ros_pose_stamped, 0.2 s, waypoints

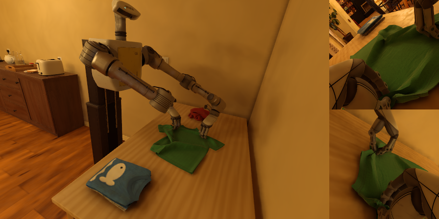R 401 146 775, 2 -2 -100, 88 -47 2, 0, tips 19 49 128, 24 65 133, 7 67 133, -11 70 131. L 612 150 775, 0 -2 -100, 27 96 -2, 0, tips 19 -49 128, 24 -64 133, 6 -66 133, -11 -70 132. Base. Camera 715 -770 1313, -37 84 -39, 90 43 8
right_pose: {position: {x: 0.4010, y: 0.1464, z: 0.7752}, orientation: {x: 0.858, y: 0.513, z: 0.004, w: 0.011}}
right_gripper: {position: 0.0003}
right_thumb: {thumb_x: 0.0189, thumb_y: 0.0495, thumb_z: 0.1281}
right_index: {index_x: 0.0236, index_y: 0.0654, index_z: 0.1329}
right_middle: {middle_x: 0.0065, middle_y: 0.0666, middle_z: 0.1325}
right_ring: {ring_x: -0.0114, ring_y: 0.0698, ring_z: 0.1315}
left_pose: {position: {x: 0.6117, y: 0.1496, z: 0.7746}, orientation: {x: -0.135, y: -0.991, z: 0.011, w: 0.000}}
left_gripper: {position: 0.0000}
left_thumb: {thumb_x: 0.0189, thumb_y: -0.0491, thumb_z: 0.1280}
left_index: {index_x: 0.0237, index_y: -0.0642, index_z: 0.1330}
left_middle: {middle_x: 0.0061, middle_y: -0.0665, middle_z: 0.1329}
left_ring: {ring_x: -0.0111, ring_y: -0.0698, ring_z: 0.1315}
base: {forward: 0.0000, left: 0.0000, turn_left: 0.000}

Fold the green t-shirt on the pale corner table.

right_pose: {position: {x: 0.4038, y: 0.1446, z: 0.7754}, orientation: {x: 0.858, y: 0.513, z: 0.004, w: 0.011}}
right_gripper: {position: 0.0000}
right_thumb: {thumb_x: 0.0180, thumb_y: 0.0580, thumb_z: 0.1248}
right_index: {index_x: 0.0226, index_y: 0.0545, index_z: 0.1304}
right_middle: {middle_x: 0.0065, middle_y: 0.0621, middle_z: 0.1327}
right_ring: {ring_x: -0.0114, ring_y: 0.0653, ring_z: 0.1315}
left_pose: {position: {x: 0.6105, y: 0.1465, z: 0.7734}, orientation: {x: -0.129, y: -0.992, z: 0.011, w: 0.003}}
left_thumb: {thumb_x: 0.0184, thumb_y: -0.0596, thumb_z: 0.1240}
left_index: {index_x: 0.0227, index_y: -0.0532, index_z: 0.1300}
left_middle: {middle_x: 0.0062, middle_y: -0.0606, middle_z: 0.1319}
left_ring: {ring_x: -0.0111, ring_y: -0.0643, ring_z: 0.1315}
base: {forward: -0.0004, left: 0.0000, turn_left: 0.000}
